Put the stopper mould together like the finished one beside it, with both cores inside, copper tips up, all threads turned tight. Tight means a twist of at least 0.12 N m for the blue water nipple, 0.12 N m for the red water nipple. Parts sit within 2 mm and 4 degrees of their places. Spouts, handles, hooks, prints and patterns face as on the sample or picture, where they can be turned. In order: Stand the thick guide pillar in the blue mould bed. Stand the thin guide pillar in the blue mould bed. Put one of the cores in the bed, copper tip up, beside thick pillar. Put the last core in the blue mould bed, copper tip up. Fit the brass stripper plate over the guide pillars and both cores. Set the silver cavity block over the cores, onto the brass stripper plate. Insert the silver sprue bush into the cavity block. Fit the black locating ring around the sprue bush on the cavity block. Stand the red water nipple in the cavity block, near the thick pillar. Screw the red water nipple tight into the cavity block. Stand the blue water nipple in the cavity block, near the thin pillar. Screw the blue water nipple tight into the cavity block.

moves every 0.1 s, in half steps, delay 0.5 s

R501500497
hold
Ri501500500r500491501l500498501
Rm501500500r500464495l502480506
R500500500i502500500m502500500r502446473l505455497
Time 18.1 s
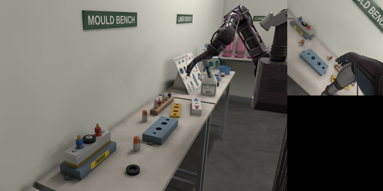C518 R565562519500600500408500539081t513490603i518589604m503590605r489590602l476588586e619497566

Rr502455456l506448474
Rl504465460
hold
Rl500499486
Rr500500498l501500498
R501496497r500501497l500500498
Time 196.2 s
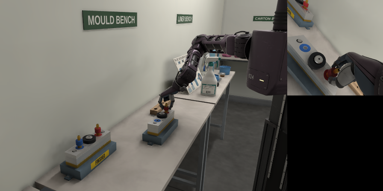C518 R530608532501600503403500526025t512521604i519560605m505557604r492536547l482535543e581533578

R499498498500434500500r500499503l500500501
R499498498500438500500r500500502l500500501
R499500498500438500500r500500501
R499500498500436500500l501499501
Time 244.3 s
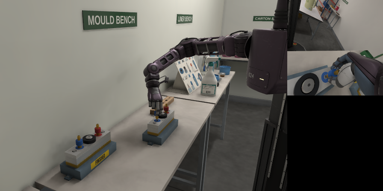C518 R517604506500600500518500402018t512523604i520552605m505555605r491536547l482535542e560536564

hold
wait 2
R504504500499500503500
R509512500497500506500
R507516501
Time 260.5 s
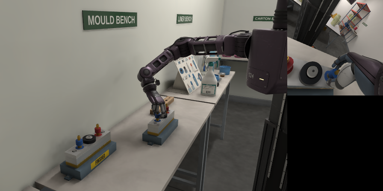C518 R517608507498600496575499434032t513517604i520562605m505562605r491534555l482533550e548534552

R498496501504414502500
R501498502503442501500
R501498502501470502500
hold
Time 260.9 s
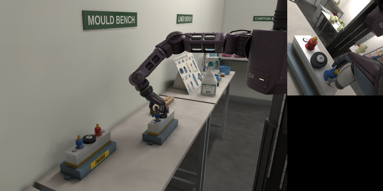C518 R517608507501600495600499495032t513517604i520562605m505562605r491534555l482533550e539527537

hold
hold
R503500498500502500500t499505500i500495500m500496500
hold
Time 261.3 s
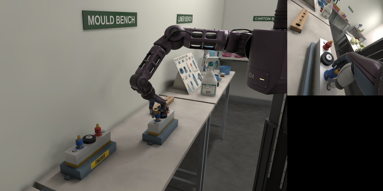C518 R517608507503600497589499546032t513517604i520562605m505562605r491534555l482533550e535520524

R502500499500504500500i500495500m500496500
R502498499500504500500t500504500i500496500m500496500
R503498498500510500500t500501500i500499500m500500501
R503498498500520500500t501508498i499495499m500496499r500500499l500500499
R503498498500540500500t502516495i499492498m500493497r500500498l500500498e502504512
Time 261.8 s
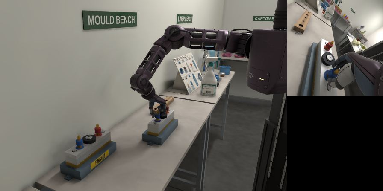C518 R517608507502600497588499547028t513519604i520560605m505560605r491534555l482533550e535520523

R504500500500560500500t502520493i499490497m500491496
R504500500500586500500r500500498l501500498e517528562
R506498499500606500500t502519494i498490497m499491497r500500498l501500498e531542595
R507498501500616500500r500500498
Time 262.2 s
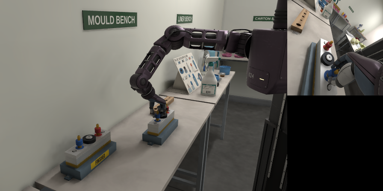C518 R517608507502600497590499543022t512522604i520556605m505558605r491534555l482533550e535520524

R507498501500616500500m499492498r500500498l500500498
R505500497500618500500r500500498l500500498
R507500496500618500500t503518495i499492498m500493498r500500498
R505498497500618500500t503516495i499493498m500494498r500501498l500500498
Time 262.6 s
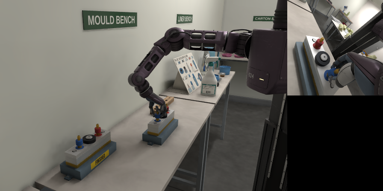C518 R517608507501600496600499497017t512525604i521554605m506556604r491534553l482533548e537523530

R505500497500616500500t503515496i499494498m500495498r500501498l500501498
R504500495500610500500t503512496i499495498m500496498
R504500495501602502500t503509498i499496499m501497499r500501498
R502500496501588502500l500501499e539496536
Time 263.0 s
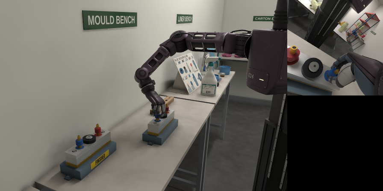C518 R517608507498600498560500420017t511524604i520554605m505555605r492534550l482533545e548526553

R502500496499570503500t503513496i499493498m500494498e539518536
R504500495498556501500t503517495i499491498m500493498
R506500494498550501500t503516495r500501500
R505500493500548500500i499490497m500492497
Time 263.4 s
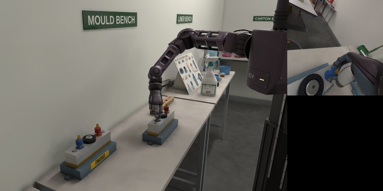C518 R517608507498600500497500400018t511525604i520554605m505556605r492535548l482534543e557524562

R503500494500560500500t503514496i499492498m500493498
R502500496500572500500t504512497i499494498m500494499e527558515
R502500495500582500500t504511497i499495498m500495499
R500500496501596502500t504509498i499496499m500496499
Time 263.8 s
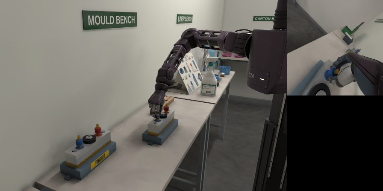C518 R518608507497600501452500412018t512525604i520555605m505556605r492536547l482535543e563524568

R499500494501606502500t503507499m500497499
R500500496501594502500t503506499l500500501e459528464
R500500496500568500500i499496499r500499501
R500500496500550500500t502505498i499497499m500498499r500499502l501500502
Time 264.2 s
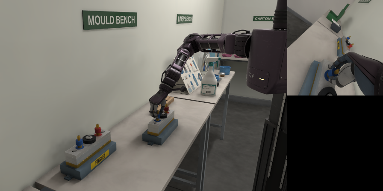C518 R518608507498600502420500440018t511525604i520554605m505556605r492536547l482535543e567531571

R502500495500544500500t502504499i499498499m500499500r500499502l501499502e470506471
R502502492502544499500r500499503l501499502e451474459
R502502492501550497500t502506498i499497499l500499502e425426428
R500500496501562497500t502511497i499494498m500495498e414398404
